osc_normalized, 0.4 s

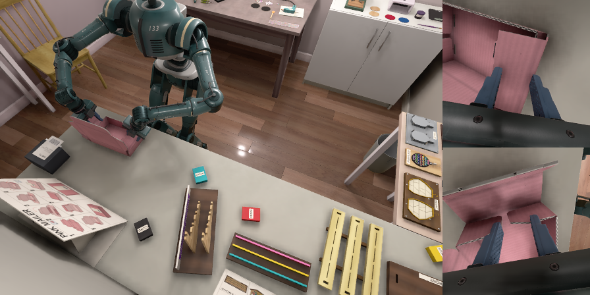R 503 -93 60, -18 13 -98, -98 -10 16, 39. L 486 130 76, 6 -47 -88, -9 88 -47, 40. Base. Camera 885 805 976, -49 -26 -83, -47 88 1

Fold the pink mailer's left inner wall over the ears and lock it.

[0.000, 0.000, 0.000, 0.000, 0.000, 0.000, 0.28, 0.004, -0.012, -0.025, 0.167, 0.023, 0.006, 0.26, 0.000, 0.000, 0.000]
